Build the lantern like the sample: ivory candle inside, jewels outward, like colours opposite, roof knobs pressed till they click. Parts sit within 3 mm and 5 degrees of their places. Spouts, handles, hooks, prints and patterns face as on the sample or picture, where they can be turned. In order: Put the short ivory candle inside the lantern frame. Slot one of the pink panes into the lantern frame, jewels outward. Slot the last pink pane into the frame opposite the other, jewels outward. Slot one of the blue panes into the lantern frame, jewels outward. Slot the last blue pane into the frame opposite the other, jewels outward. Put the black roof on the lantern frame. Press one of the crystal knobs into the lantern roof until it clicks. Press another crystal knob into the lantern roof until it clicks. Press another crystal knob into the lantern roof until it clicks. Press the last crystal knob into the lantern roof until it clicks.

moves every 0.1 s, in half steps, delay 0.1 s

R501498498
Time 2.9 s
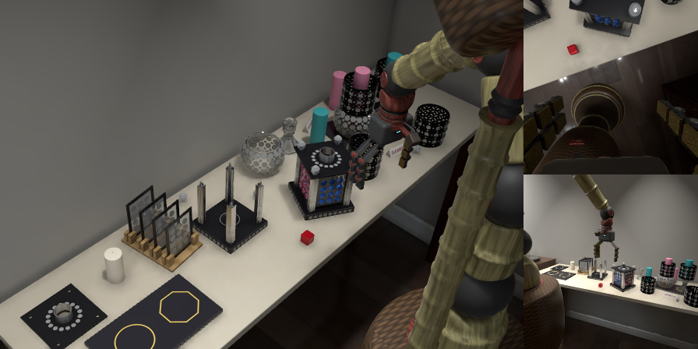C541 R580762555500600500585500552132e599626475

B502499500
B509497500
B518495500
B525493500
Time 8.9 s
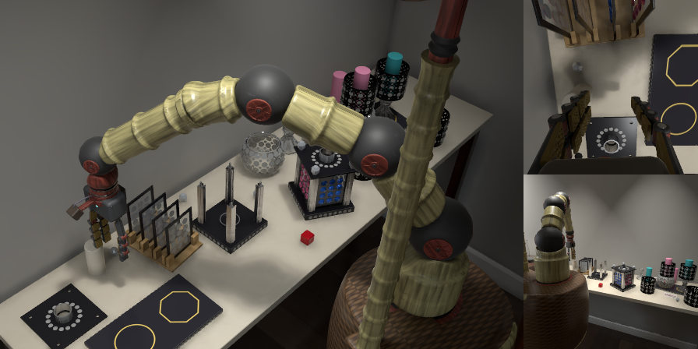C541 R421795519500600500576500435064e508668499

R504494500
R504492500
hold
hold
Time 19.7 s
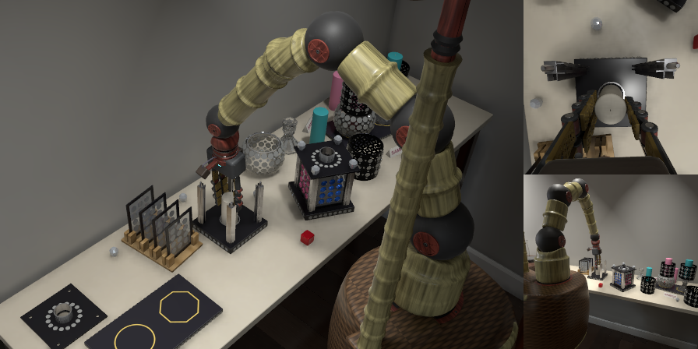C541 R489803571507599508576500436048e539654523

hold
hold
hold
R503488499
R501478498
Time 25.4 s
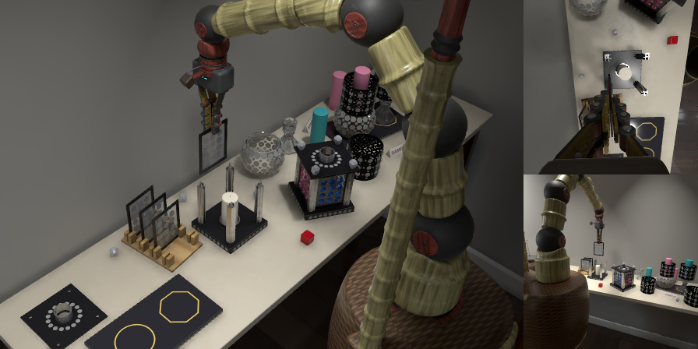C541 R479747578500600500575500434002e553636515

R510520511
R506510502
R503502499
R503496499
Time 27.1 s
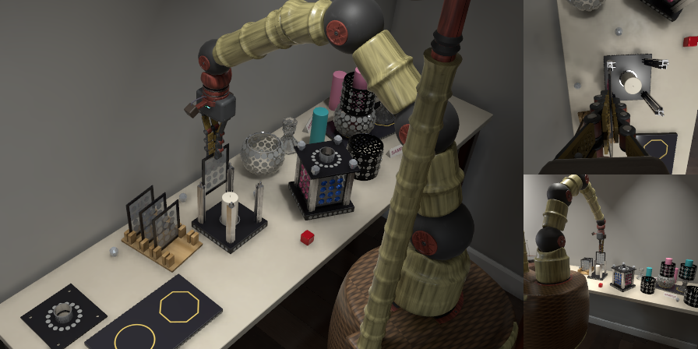C541 R479772581500600500575500434002e546645523

R503568499
R503548499
R503532499
R503516499
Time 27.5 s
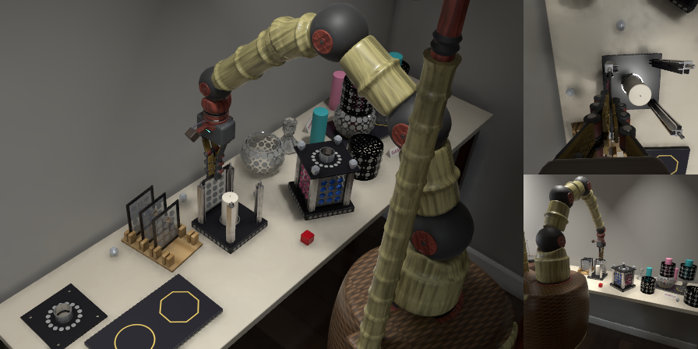C541 R479788580500600500575500434002e541651527

R503506499
hold
hold
R502500501
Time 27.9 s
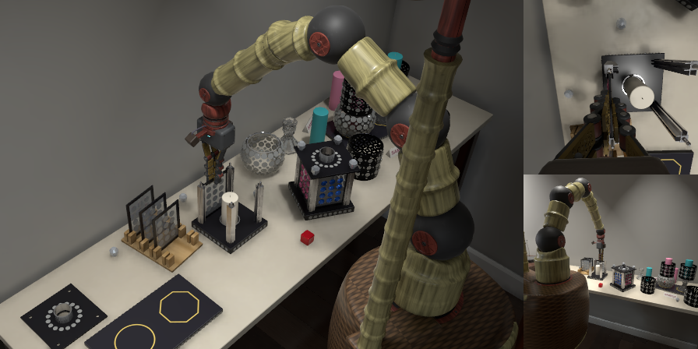C541 R479790580500600500575500434002e540653527

R502498501499500502510
R502498501499500502508
hold
hold
hold
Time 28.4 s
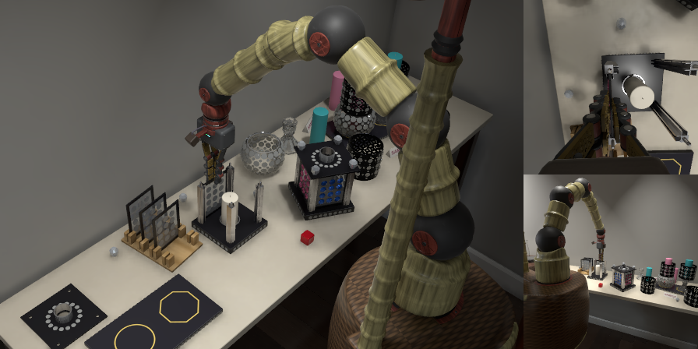C541 R479790581500600500575500434011e540653528

hold
R505492498500500500500
R503484497
R501470498
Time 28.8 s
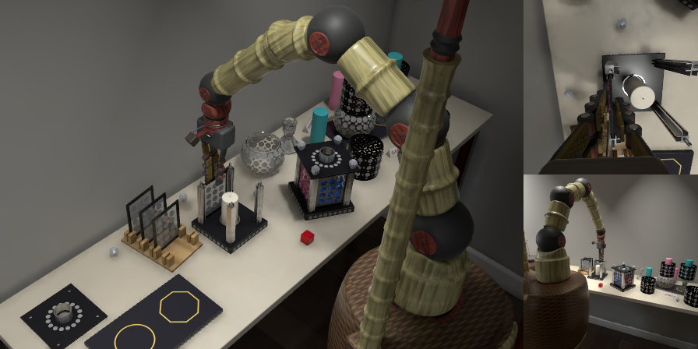C541 R479790581500600500575500434014e540653527

R495446496
R484432491500498500510
R452442479500496500500
R420466468500494500500
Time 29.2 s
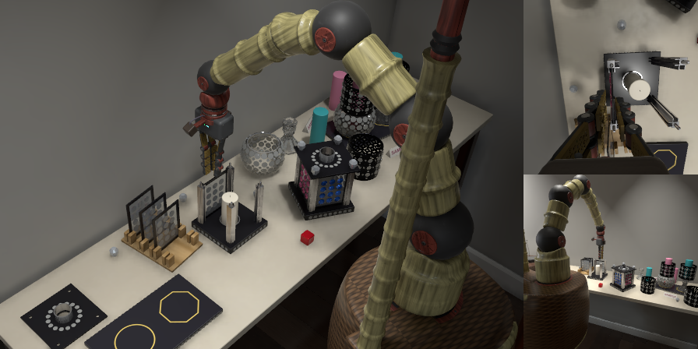C541 R477780580499600500575501434014e543648524

R403486462500494500500
R401494462500492500500
R406496461500492500500
R412498462500492500500
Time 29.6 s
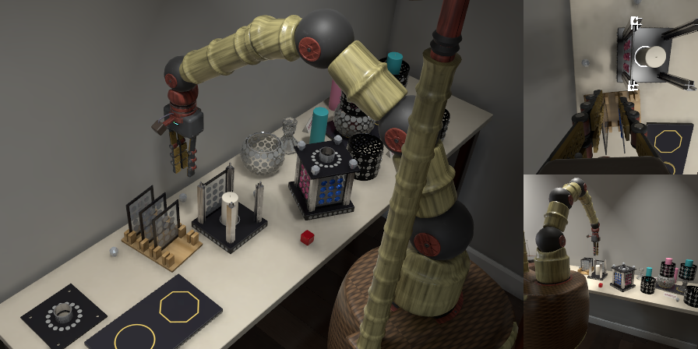C541 R457776572500600500579500438024e533653521

R419502465499494502500
R428508471499494502500
R442516477
R458522482501498503500
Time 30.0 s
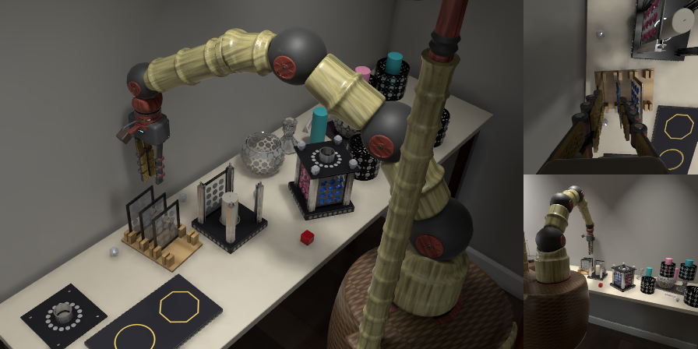C541 R439778565501600500582499442024e522661519

R477520488501498503500
R490516493
R499510497
R502504501
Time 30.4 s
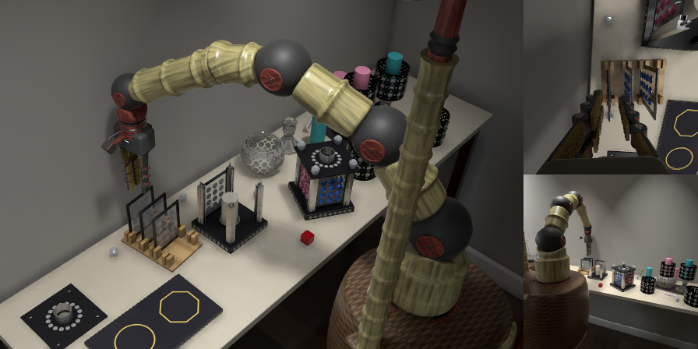C541 R432784562501600500582500443024e516667519

hold
R503496499500498500500
hold
hold
